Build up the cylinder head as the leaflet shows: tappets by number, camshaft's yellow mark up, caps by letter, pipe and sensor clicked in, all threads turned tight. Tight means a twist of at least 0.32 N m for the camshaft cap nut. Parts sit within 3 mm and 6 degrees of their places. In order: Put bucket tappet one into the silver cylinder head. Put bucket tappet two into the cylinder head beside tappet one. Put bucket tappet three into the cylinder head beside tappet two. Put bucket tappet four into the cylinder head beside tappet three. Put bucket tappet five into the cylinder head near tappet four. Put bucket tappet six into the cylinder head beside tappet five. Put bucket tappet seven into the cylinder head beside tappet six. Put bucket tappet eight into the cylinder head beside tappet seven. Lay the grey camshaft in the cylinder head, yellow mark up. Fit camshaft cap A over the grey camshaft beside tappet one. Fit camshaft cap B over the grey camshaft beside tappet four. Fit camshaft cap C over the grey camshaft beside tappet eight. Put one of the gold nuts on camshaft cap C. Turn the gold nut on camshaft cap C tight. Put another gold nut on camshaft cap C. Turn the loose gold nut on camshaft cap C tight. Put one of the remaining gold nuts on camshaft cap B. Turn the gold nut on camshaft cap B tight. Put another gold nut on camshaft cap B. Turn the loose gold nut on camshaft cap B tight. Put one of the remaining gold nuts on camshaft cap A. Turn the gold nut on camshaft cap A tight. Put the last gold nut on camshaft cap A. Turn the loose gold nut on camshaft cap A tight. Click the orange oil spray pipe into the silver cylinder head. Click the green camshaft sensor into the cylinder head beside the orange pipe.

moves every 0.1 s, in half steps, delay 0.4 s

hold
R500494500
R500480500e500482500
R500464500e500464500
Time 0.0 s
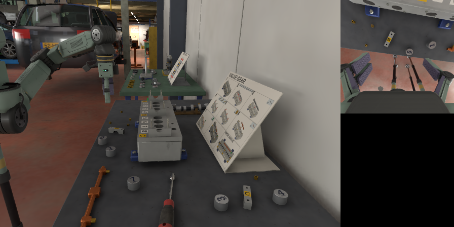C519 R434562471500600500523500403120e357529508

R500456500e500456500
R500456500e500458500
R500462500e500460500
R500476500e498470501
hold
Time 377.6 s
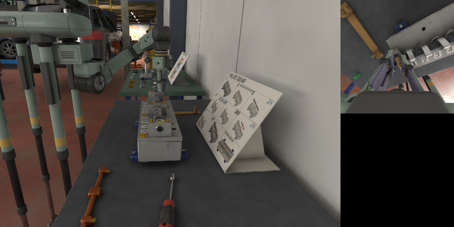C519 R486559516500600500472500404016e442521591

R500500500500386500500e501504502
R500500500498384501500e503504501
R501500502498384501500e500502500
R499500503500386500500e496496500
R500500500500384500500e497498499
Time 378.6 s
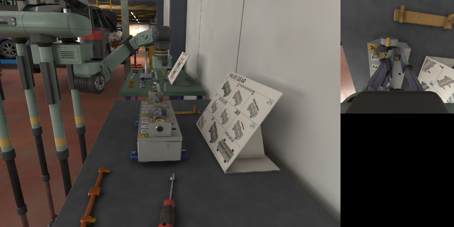C519 R486559516500600500594500533016e437514591

R500500500500386500500e501502502
R499500498500384500500e501502502
R497500499500386500500e496494500
R500500500500386500500e496496500
R500500500500386500500e503504501
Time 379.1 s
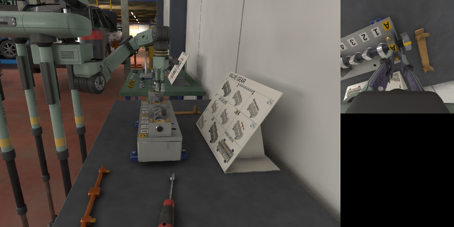C519 R486559517500600500515500599016e437515591

R499500498500386500500e501502502
R499500498500384500500e491484496
R499500498500412500500
R500500500500460500500
hold
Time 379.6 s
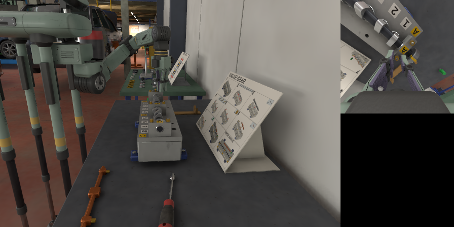C519 R486559517500600500419500559016e437515591

hold
hold
R500498500500500500484
hold
R500500500
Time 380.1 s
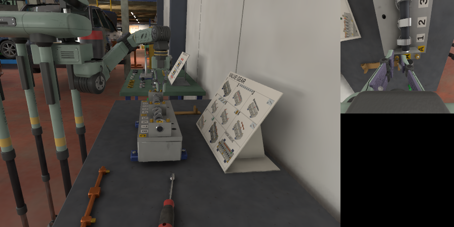C519 R486559516500600500400500501016e435511590

hold
hold
hold
hold
hold
R500500500500526500500
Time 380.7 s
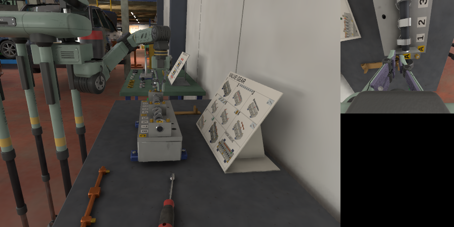C519 R486559516500600500400500501008e435511590

R501500502500572500500e531548511
R501500502500604500500
R501500502500614500500
R503500501500612500500e522534504
R503500501500612500500e505508502
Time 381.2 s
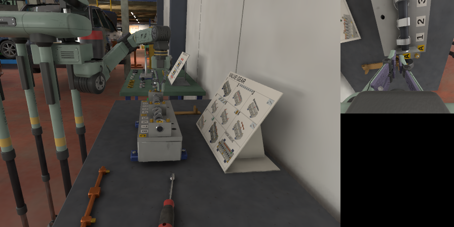C519 R486559516500600500400500509006e436512590

R503500501500614500500e496496502
R503500501500616500500e500500500
R502500499500616500500e500500500
R502500499500614500500e500500500
R502500499500614500500e497494499
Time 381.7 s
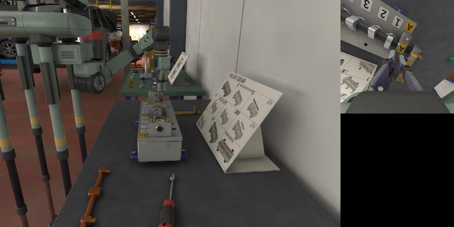C519 R486559517500600500457500590006e443523592

R502500499500614500500e502500499
R502500499500614500500e503504501
R502500499500616500500e502500499
R500500500500614500500e497494499
R500500500500616500500e500500500
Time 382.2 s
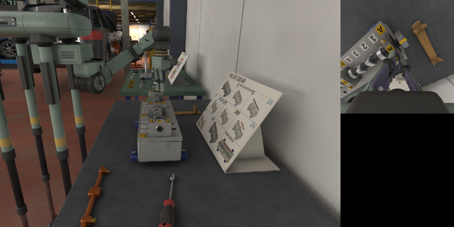C519 R486559517500600500560500580006e443523592

R499500498500614500500e502502499
R499500498500616500500e500500500
R500500500500614500500e503504501
R500500500500616500500e501504502
R500500500499614498500e495498503
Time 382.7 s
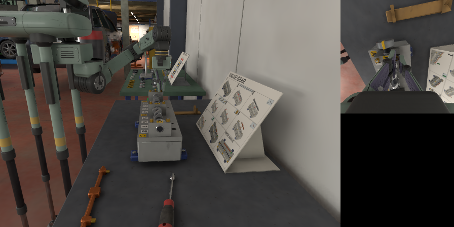C519 R487559516500600500599500484006e443523592

R500500500499614498500e496496500
R500500500500612500500e503504501
R500500500502614499500e504506500
R500500500502590499500
R500500500500542500500e505510502
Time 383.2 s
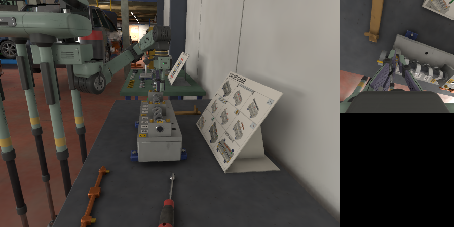C519 R486559516500600500530500405006e444524592

R500500500500510500500
hold
hold
R500500500500500500510
hold
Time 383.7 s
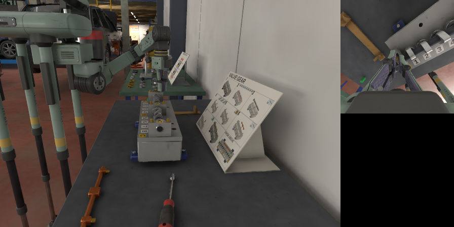C519 R486559516500600500450500413006e445526592

hold
hold
hold
hold
R500500500500474500500
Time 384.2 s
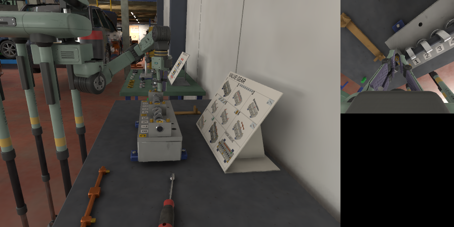C519 R486559516500600500449500414014e445525592

R503500501500430500500
R503500501500400500500
R503500501500390500500
R501500502500390500500e473462496
R501498502499390498500e491490500
R502500504499390498500e496502502
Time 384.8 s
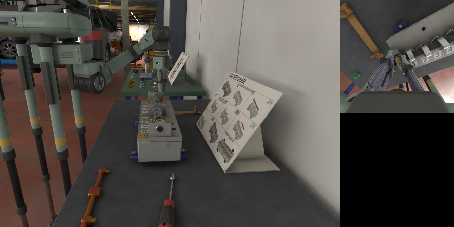C519 R486559516500600500472500404016e443522591

R500500504500392500500e496500502
R499500503498392501500e496500502
R499500503500390500500e499504503
R497500504500390500500e499504503
R496500502500392500500e494496501
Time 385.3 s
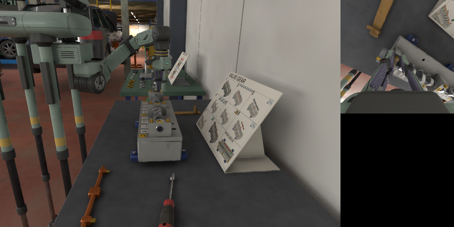C519 R487559516500600500569500428016e437514591

R496500500500388500500e496498500
R495500498500390500500e501504502
R496500497500392500500e501502502
R496500497500388500500e496494500
R496500497500390500500e500500500
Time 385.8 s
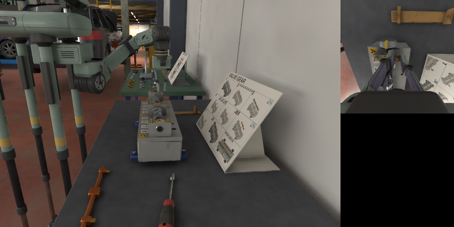C519 R486559517500600500597500523016e436514591

R496500497500390500500e505508502
R499500494500390500500e507506501
R501500493500392500500e505498497
R500500496500416500500e506504499
R499500498500460500500
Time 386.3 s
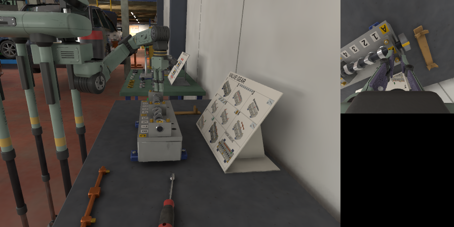C519 R485559517500600500528500596016e436514591

hold
hold
R500500500500500500484
hold
hold
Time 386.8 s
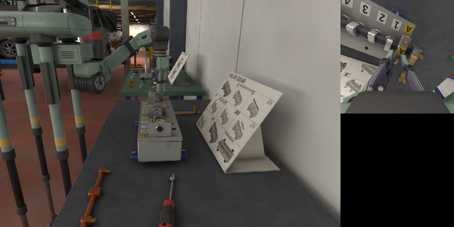C519 R485559516500600500451500587016e438515591

hold
hold
hold
hold
hold
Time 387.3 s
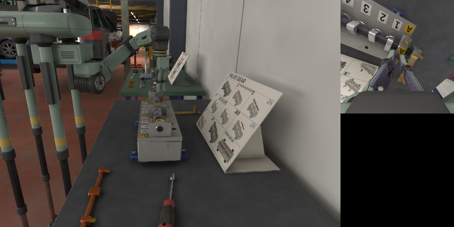C519 R485559515500600500450500587010e438515591

R500498500500508500500
R499498503500550500500
R498500505500592500500
R499500507500610500500e525548509
R501498506500614500500e505518506
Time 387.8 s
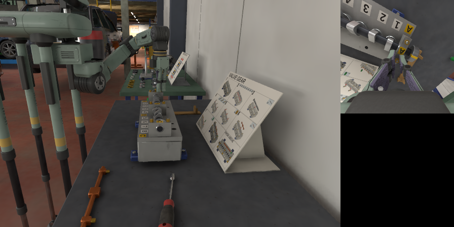C519 R485559515500600500450500587009e438515591

R503498505500612500500e495498503
R503500505500614500500e496502502
R505500504500614500500e498502501
R506500503500612500500e496494500
R506500503500614500500e498496501
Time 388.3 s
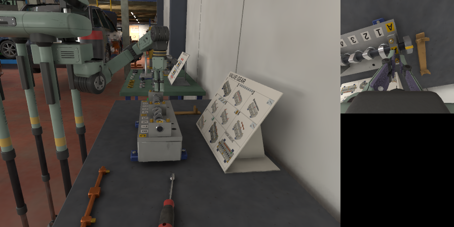C519 R485559517500600500527500596009e442523592

R507500501500614500500e506506499
R506500499500612500500e505502497
R506500499500612500500e504500498
R505500497500616500500e503494496
R504500495500614500500e505500497
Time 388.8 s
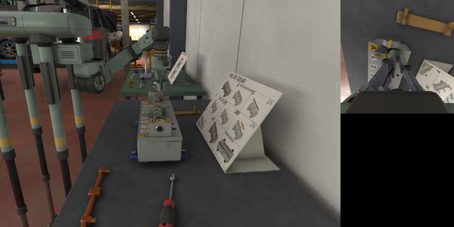C519 R486560518500600500598500520009e441523593

R504500495500616500500e505498497
R503500494500614500500e503494496
R502500495499612498500e507504496
R499500494500612500500e508506498
R499500494500614500500e508506498
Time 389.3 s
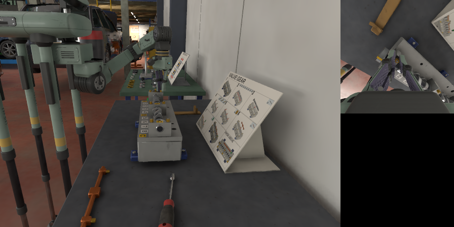C519 R487560517500600500564500423009e443523592

R497500495500608500500e508508498
R498500496500570500500
hold
hold
hold
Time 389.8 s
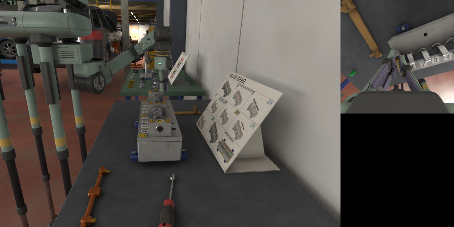C519 R488560516500600500463500407009e445524591

R500500500500504500510
hold
hold
hold
hold
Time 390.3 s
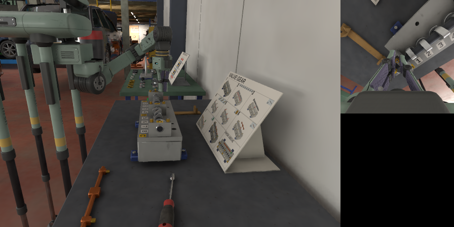C519 R487560515500600500438500421009e446525591

hold
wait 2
R500476491
R497454477
R492456441e527454461
R489472406e542448442
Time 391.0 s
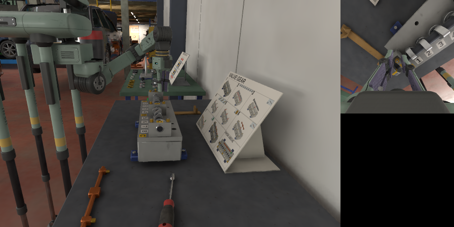C519 R487560515500600500437500423020e446525591

R486484388e552450427
R486488383e566472420
R486490388e571490415
R488494396
R490508421
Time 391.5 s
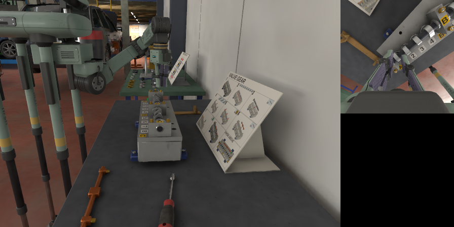C519 R486551499500600500437500423019e452516582

R495522455e529512469
R500518482497500499500e519520490
hold
hold
hold
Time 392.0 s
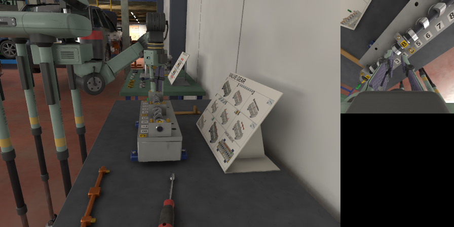C519 R482550473500600501437501423019e467510560

B499500500
B491503500
B477508500
B463513500
B456515500
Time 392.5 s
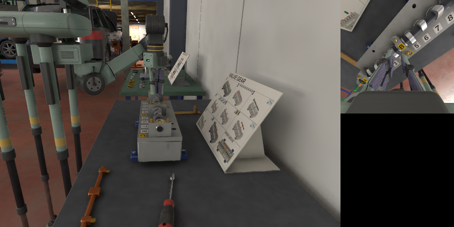C519 R482552472500600500437500423019e470512559

B459514501
B470511501
B486505500
hold
hold
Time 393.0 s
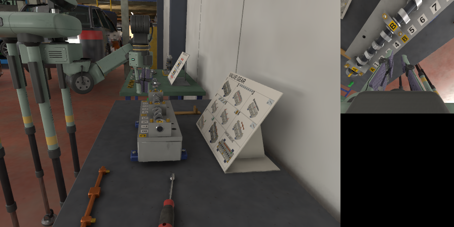C519 R465552476500600500437500423019e456512562

hold
hold
hold
hold
R494508476500494496500e510500481
